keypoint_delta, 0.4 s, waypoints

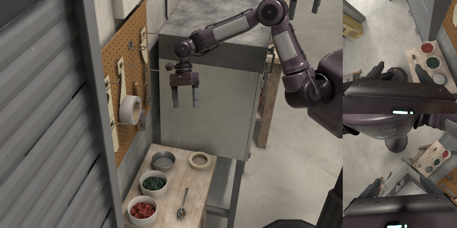R 493 607 1362, 0 100 0, -87 0 -49, 110. L 51 887 1161, 6 82 -58, -74 42 52, 87. Camera 1422, 0 63 78, 100 0 0

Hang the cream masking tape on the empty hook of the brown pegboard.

R501500500499500501499499501 L509602512498504528431508490
